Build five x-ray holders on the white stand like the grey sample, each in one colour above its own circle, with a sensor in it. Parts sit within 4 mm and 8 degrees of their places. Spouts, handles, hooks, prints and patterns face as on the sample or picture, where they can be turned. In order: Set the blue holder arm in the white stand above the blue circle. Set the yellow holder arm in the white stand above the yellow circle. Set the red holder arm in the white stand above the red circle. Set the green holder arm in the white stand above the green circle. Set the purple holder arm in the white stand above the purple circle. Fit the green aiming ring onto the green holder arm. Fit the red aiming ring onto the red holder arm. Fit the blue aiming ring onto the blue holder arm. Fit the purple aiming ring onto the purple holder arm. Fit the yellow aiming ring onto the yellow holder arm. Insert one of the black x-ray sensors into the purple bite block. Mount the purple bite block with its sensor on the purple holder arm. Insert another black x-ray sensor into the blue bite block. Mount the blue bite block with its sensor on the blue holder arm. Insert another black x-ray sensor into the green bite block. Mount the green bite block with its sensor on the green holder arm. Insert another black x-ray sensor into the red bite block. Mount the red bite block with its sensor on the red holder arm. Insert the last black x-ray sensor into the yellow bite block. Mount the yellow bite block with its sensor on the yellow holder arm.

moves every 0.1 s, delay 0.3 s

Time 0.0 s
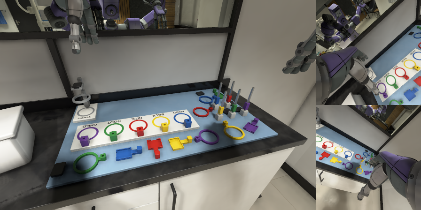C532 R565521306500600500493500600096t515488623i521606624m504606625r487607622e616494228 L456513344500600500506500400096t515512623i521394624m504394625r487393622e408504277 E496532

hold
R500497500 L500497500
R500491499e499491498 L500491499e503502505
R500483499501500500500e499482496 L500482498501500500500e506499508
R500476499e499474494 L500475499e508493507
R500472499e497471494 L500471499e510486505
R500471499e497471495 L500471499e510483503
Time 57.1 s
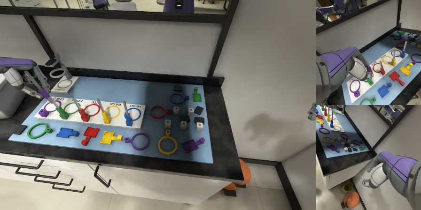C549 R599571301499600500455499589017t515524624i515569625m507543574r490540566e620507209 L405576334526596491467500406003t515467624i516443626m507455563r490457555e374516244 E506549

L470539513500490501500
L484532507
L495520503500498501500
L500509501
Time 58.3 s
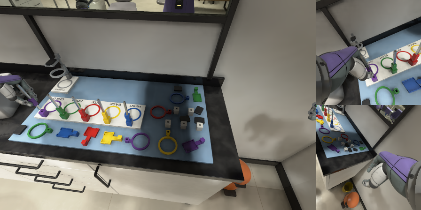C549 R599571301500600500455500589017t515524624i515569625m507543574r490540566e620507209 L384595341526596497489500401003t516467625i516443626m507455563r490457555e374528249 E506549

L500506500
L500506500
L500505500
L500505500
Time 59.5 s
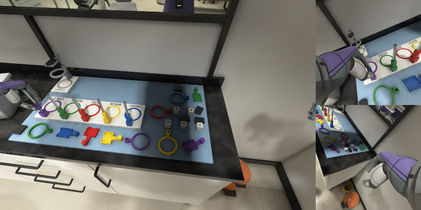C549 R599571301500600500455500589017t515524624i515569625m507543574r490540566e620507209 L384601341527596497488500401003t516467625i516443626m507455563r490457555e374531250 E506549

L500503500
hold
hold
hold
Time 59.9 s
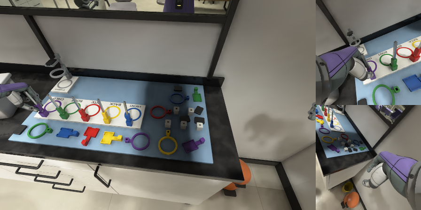C549 R599571301500600500455500589017t515524624i515569625m507543574r490540566e620507209 L384603341527596497489500401003t516467625i516443626m507455563r490457555e374532250 E506549

L500502500t501493498i501507498
Lt501500500i500501500
L501502500t500501500i500499500
Lt500502500i500499500
Lt500502500i500498500
L499499500t500502500i500497500
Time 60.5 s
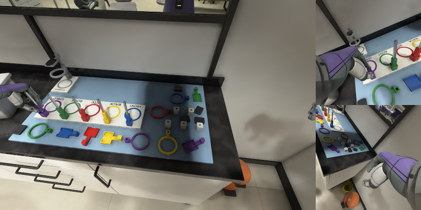C549 R599571301500600500455500589017t515524624i515569625m507543574r490540566e620507209 L384604341527596497489500401004t516468625i516442627m507455563r490457555e374532250 E506549

L498494500t500507500i499490499m500502503r500502504
L496486501t500501500i500497499m500502505r500503506
L493472501t499504499i499495499m500501508r500502507
L490459501500500501500t500503500i500496500r500501506
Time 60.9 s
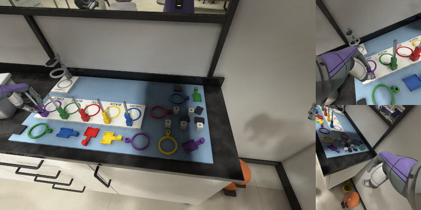C549 R599571301499600500455500589017t515524624i515569625m507543574r490540566e620507209 L384604341527596497488500401008t516471625i516440626m507455563r490457556e374532250 E506549

L491447498500500502500t500502500m500500504r500500504
L496443494501500505500i500498500m500500502r500500503
L509451485501499512500m500500502
L522465476502498518500m500500502
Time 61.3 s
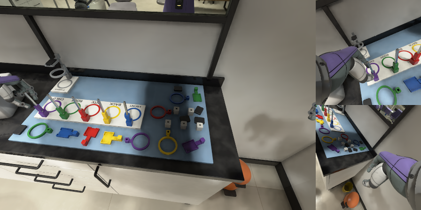C549 R599571301500600500455500589017t515524624i515569625m507543574r490540566e620507208 L381591342526596497489500401016t515475624i515432626m507457571r490460564e374525248 E506549

L528494475502498518500e512447482
L525518478501499514500e512460496
L522533483501499511500e513469512
L519536485501500509500e505490511
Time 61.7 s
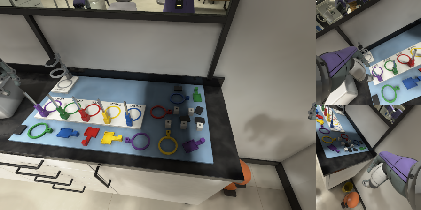C549 R599571301500600500455500589017t515524624i515569625m507543574r490540566e620507209 L385573335507600500491500400016t515475625i515431626m507457573r490460566e377503239 E506549

L518539487500500508500e491524503
L515539489501499508500e485541498
L512543490501499508500
L511546491501499507500
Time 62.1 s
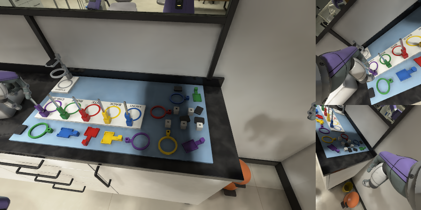C549 R599571301499600500455500589017t515524624i515569625m507543574r490540566e620507209 L393587327492600500491499400016t515475625i515431626m507457574r490460566e378500242 E506549

L508538494501500505500
L504525497501500503500
L500511499
hold
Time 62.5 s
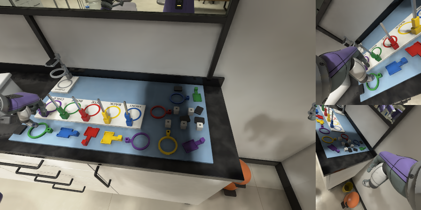C549 R599571301499600500455500589017t515524624i515569625m507544574r490540566e620507209 L398604323482598501493500400016t515475625i515431626m507457574r490460566e374516244 E506549

L500500500
hold
L500502500t500497500i500503500
L498508500t500496499i500504499
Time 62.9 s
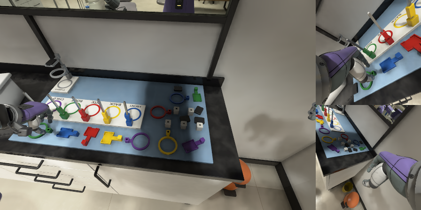C549 R599571301500600500455500589017t515524624i515569625m507544574r490540566e620507209 L398609323480598502493500400016t515475625i515431626m507457574r490460566e374518245 E506549

L496515501500500501500t500491498i501509498m500499498r500500498
L496517501t500496500i500504500m499499501r501500500
L496515501r500500501
L498508500t500499501i500501501r500500501
Lt500497500i500504500
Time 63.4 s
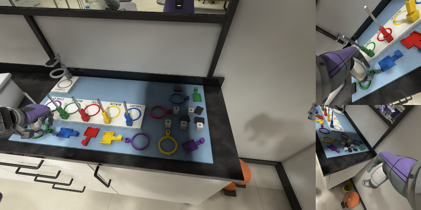C549 R599571301500600500455500589017t515524624i515569625m507543574r490540566e620507209 L397613323479598502493500400006t515468623i516438624m507456573r490460565e374522246 E506549

Lt500496500i500505500
Lt499495500i500505500
Lt500496499i500504499m500500499
Lt501490496i502510496m500500497r500500497
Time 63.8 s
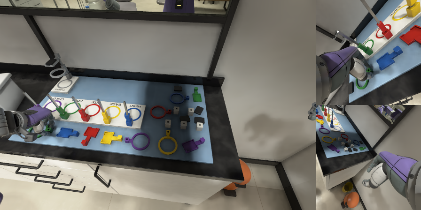C549 R599571301500600500455500589017t515524624i515569625m507544574r490540566e620507209 L397615323479598502493500400004t515467624i516439626m506456574r490460566e373523246 E506549

Lt502484494i503516493
Lt502483494m500500497r500500497
L500499500m500500497r500500497
L500493499m500500497
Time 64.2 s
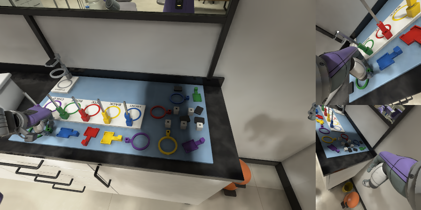C549 R599571301500600500455500589017t515524624i515569625m507543574r490540566e620507209 L397615323479598502493500400002t515466624i516441625m506456572r490459564e374523246 E506549

L500484498500502500500m500500497r500500497
L501469493500511500500
L502457487499520500500m500500497r500499497
L502453485499527500500
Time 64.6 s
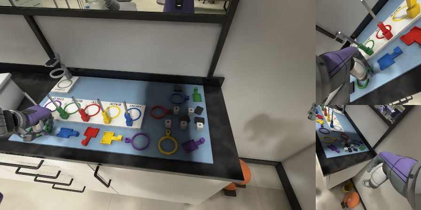C549 R599571301500600500455500589017t515524624i515569625m507543574r490540566e620507209 L397612323479598502492500400002t515466624i516442625m506456569r490459561e374521245 E506549

L503453487500532500500m500500497r500499498
L505458494500534500500
L506462499500534499500t502483494m500500497r500499498
L507468504500535499500e539458534
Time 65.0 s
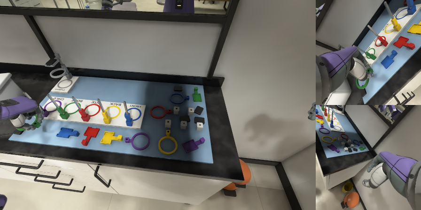C549 R599571301500600500455500589017t515524624i515569625m507543574r490540566e620507209 L398595318480598509458500409002t515466624i516441625m506456566r490458558e380495242 E506549

L507472507499535499500e527478527
L507477512499535500500e513494522
L506483516499534500500e501506518
L506487522500534500500e496514522
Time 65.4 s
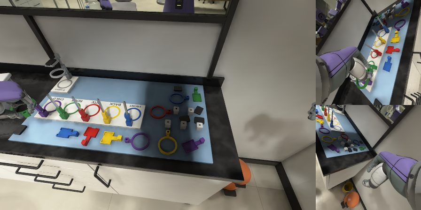C549 R599571301500600500455500589017t515524624i515569625m507543574r490540566e620507209 L400582319486598517424500435002t515466624i516441625m506456563r490457556e393478252 E506549

L507493526500532499500e499518531
L508499530500530499500e502522538
L507504530500526500500
L505508523500519500500
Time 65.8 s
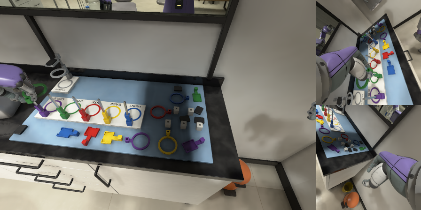C549 R599571301500600500455500589017t515524624i515569625m507544574r490540566e621508209 L403575327495598521402499478002t515466624i516441625m506456563r490457556e396478261 E506549

L503510513500510500500
L502507505
hold
hold
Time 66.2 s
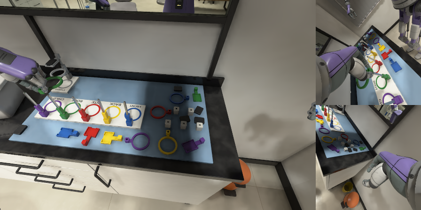C549 R599571301500600500455500589017t515524624i515569625m507543574r490540566e621507209 L406578337502598520401500512002t515466624i516441625m506456563r490457556e398489277 E506549

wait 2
L499501501
L499501502
L500503501
L500504501
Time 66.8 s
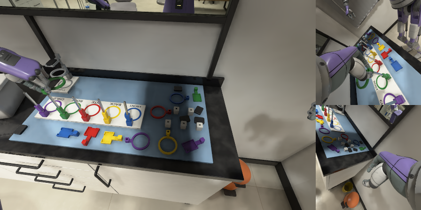C549 R599571301500600500455500589017t515524624i515569625m507544574r490540566e621508209 L406578338502598521401500512002t515466624i516441625m506456563r490457556e398489277 E506549

L500505500
L500505500
L500505500
L500505500
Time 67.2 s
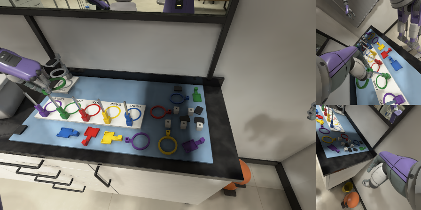C549 R599571301500600500455500589017t515524624i515569625m507543574r490540566e621508209 L406580338502598521401500512002t515466624i516441625m506456563r490457556e397490278 E506549

L500505500
L500505500
hold
L499503500t503484495m500499500r500499500
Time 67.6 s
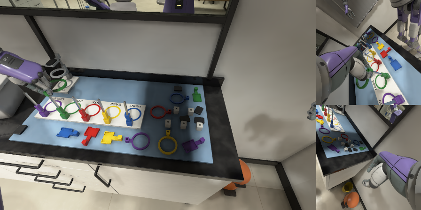C549 R599571301500600500455500589017t515524624i515569625m507543574r490540566e621508209 L406582338502598521401500512002t515465624i516441625m506456563r490457556e397491279 E506549

hold
hold
L499507499506500499500
L499513498513500498500
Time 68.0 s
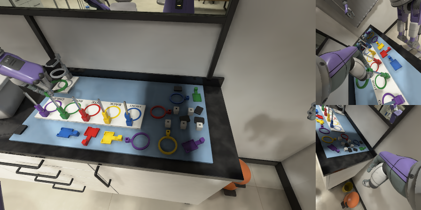C549 R599571301500600500455500589017t515524624i515569625m507543574r490540566e621508209 L406582338502598521401500512002t515465624i516441625m506455563r490457556e397492279 E506549

L499516496518500498500
L499516495520499498500
L499517496521499498500
L499517496521499498500
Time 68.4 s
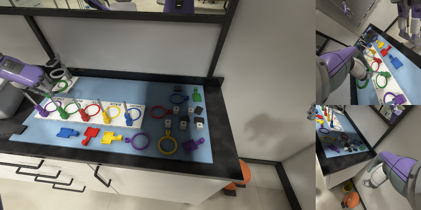C549 R599571301499600500455500589017t515524624i515569625m507544574r490540566e620508209 L406585338504595532401500512002t515465624i516441625m506455563r490457556e391494272 E506549

L499519497521499498500
L500521497520500498500
L501522498514500498500
L501521500
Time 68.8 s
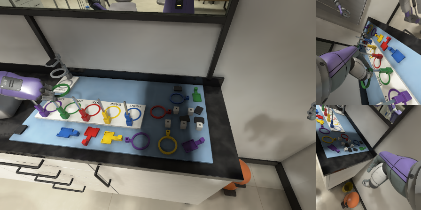C549 R599571301499600500455499589017t515524624i515569625m507543574r490540566e620508209 L406590338506581558401500510003t515465624i516441625m506455563r490457556e380504258 E506549

L500517501
L499514500
Lt504483494
hold
